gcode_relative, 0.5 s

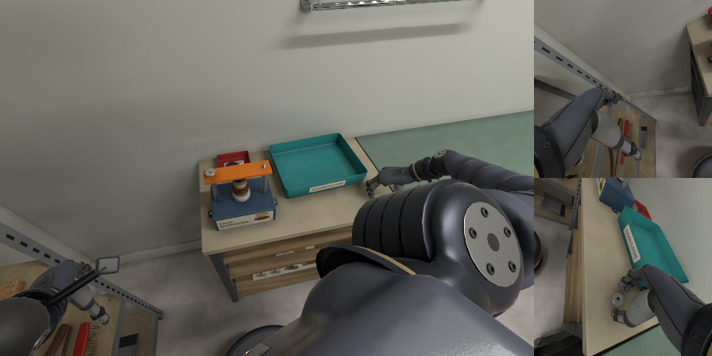R 177 -665 29, 0 0 -100, 91 42 0, 42, tips 15 18 124, 24 75 126, 6 76 125, -10 40 66, -22 39 59. L 420 120 201, 0 0 -100, -100 0 0, 96, tips 15 12 123, 21 -106 124, 4 -106 125, -13 -107 122, -28 -104 102. Base. Head -43 50. Camera 106 -52 687, 47 -44 -77, -68 -73 0

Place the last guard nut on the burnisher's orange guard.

T1 G91 G1 X1.1 Y0.7 Z-9.8 A0.0 B0.0 C0.0 S35.5
T1 M100 (thumb) -0.4 -3.5 0.5
T1 M100 (index) -0.1 0.9 0.2
T1 M100 (middle) 0.0 -1.0 0.6
T1 M100 (ring) 0.0 0.0 -1.0
